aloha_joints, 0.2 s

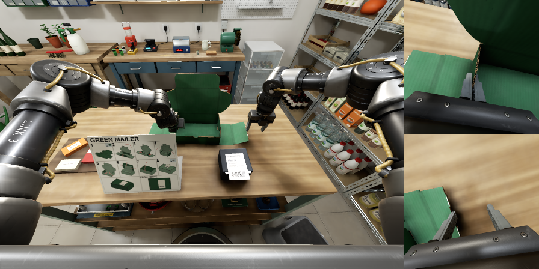R joints 102 26 -122 79 -63 11 -34, 623 -282 902, 9 -1 -100, -4 -100 1, 69. L joints 97 16 -121 94 -50 -30 -18, 658 138 890, 60 -2 -80, -4 -100 -1, 2. Torso joints 727. Base. Head 0 49. Camera 127 -1 1420, 66 0 -75, 0 -100 0
[1.699, 0.287, -2.116, 1.641, -0.879, -0.530, -0.307, 0.02, 1.779, 0.460, -2.133, 1.383, -1.101, 0.191, -0.595, 0.63, 0.727, 0.000, 0.000, 0.000, 0.000, 0.848]

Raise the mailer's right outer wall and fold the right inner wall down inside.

[1.694, 0.288, -2.116, 1.631, -0.863, -0.506, -0.333, 0.00, 1.808, 0.459, -2.097, 1.460, -1.102, 0.130, -0.521, 0.65, 0.727, 0.000, 0.000, 0.000, -0.001, 0.847]
